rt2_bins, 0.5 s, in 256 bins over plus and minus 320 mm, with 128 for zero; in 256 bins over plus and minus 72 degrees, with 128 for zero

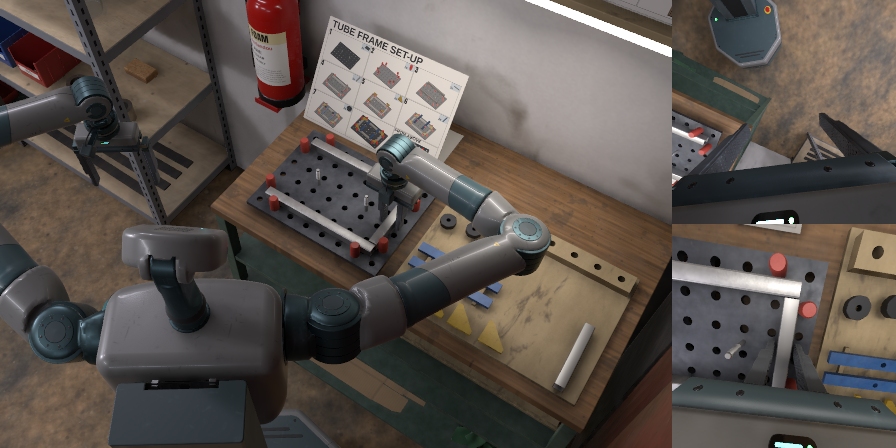R 516 -385 51, 0 0 -100, -59 -81 0, 36. L 524 237 237, 0 0 -100, 0 100 0, 128. Base. Camera -490 -259 1510, 57 1 -82, -2 -100 -2

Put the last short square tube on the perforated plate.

0 128 128 136 128 128 128 184 128 128 128 128 128 128 0 128 128 128
